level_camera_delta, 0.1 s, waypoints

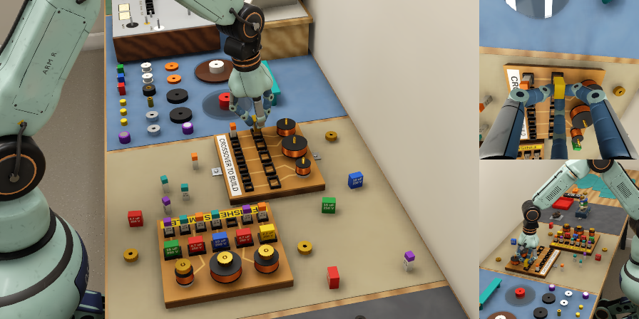R 3 745 1057, 11 99 4, 96 -9 -25, 10, tips 0 -15 146, 12 8 146, -8 6 145. Base. Camera 809, -3 63 78, 100 5 0

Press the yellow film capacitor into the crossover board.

R500505500500500501507t500525484i471480476m525485481 B501500500
